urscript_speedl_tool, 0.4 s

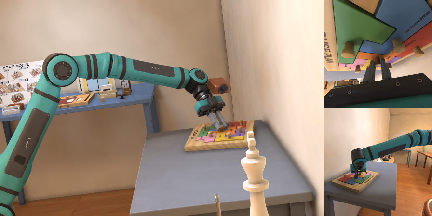R 161 505 1930, 32 75 -58, 88 0 48, 16. Camera 551, -3 20 98, 99 14 0

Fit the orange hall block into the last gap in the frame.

speedl(in_tool([0.000, 0.000, 0.000, 0.01, 0.00, 0.02]), a=5)
rq_move(160)
